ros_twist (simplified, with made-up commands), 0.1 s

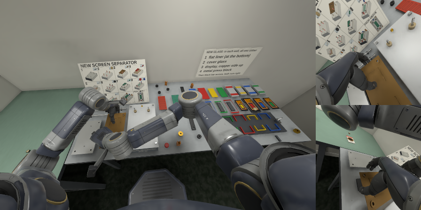R 308 244 94, 12 20 -97, 56 79 23, 65, tips 17 5 125, 24 86 125, 6 86 125, -10 40 66, -21 39 59. L 459 208 97, -23 8 -97, -97 3 24, 66, tips 15 -7 124, 24 -88 125, 6 -88 125, -10 -40 66, -21 -39 60. Base. Head -6 52. Camera 109 -6 621, 62 -6 -78, -10 -99 0

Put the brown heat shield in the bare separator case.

right_twist: {linear: {x: 0.017, y: -0.119, z: 0.120}, angular: {x: -0.03, y: -0.02, z: 0.04}}
right_gripper: {position: 0.051}
right_thumb: {thumb_x: 0.000, thumb_y: 0.000, thumb_z: 0.000}
right_index: {index_x: 0.000, index_y: 0.000, index_z: 0.000}
right_middle: {middle_x: 0.000, middle_y: 0.000, middle_z: 0.000}
right_ring: {ring_x: 0.000, ring_y: 0.000, ring_z: 0.000}
right_little: {little_x: 0.000, little_y: 0.000, little_z: 0.000}
left_twist: {linear: {x: 0.016, y: -0.115, z: 0.115}, angular: {x: 0.00, y: 0.00, z: 0.00}}
left_gripper: {position: 0.052}
left_thumb: {thumb_x: 0.000, thumb_y: 0.000, thumb_z: 0.000}
left_index: {index_x: 0.000, index_y: 0.000, index_z: 0.000}
left_middle: {middle_x: 0.000, middle_y: 0.000, middle_z: 0.000}
left_ring: {ring_x: 0.000, ring_y: 0.000, ring_z: 0.000}
left_little: {little_x: 0.000, little_y: 0.000, little_z: 0.000}
cmd_vel: {linear: {x: 0.000, y: 0.000}, angular: {z: 0.00}}
head: {pan: 0.00, tilt: 0.00}
